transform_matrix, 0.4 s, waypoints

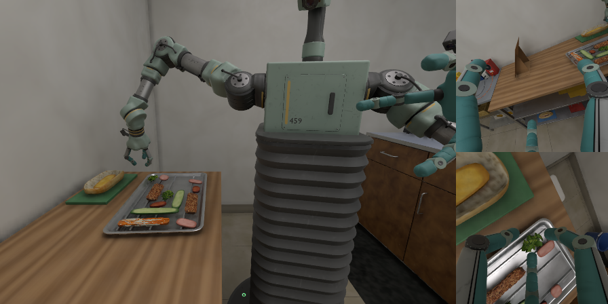R -70 -679 106, -38 -18 -91, -65 75 13, 44, tips 0 -31 146, 26 15 146, -26 15 146. L 421 70 367, 24 -93 -27, -95 -28 12, 142, tips 0 82 147, 71 -41 147, -71 -41 147. Base. Camera 785 -116 389, -95 -19 -24, -19 98 1
right matrix: -0.658 -0.649 -0.382 -0.070 -0.636 0.751 -0.178 -0.679 0.402 0.126 -0.907 0.106; gripper: 0.044; thumb: 0.000 -0.031 0.146; index: 0.026 0.015 0.146; middle: -0.026 0.015 0.146
left matrix: 0.185 -0.954 0.238 0.421 -0.229 -0.277 -0.933 0.070 0.956 0.118 -0.270 0.367; gripper: 0.142; thumb: 0.000 0.082 0.147; index: 0.071 -0.041 0.147; middle: -0.071 -0.041 0.147
base: 0.000 0.000 0.000

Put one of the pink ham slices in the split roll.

right matrix: -0.670 -0.628 -0.396 -0.108 -0.598 0.773 -0.213 -0.605 0.440 0.094 -0.893 0.078; gripper: 0.047; thumb: 0.000 -0.032 0.147; index: 0.027 0.016 0.147; middle: -0.027 0.015 0.147
left matrix: 0.185 -0.954 0.238 0.421 -0.228 -0.277 -0.933 0.071 0.956 0.118 -0.269 0.367
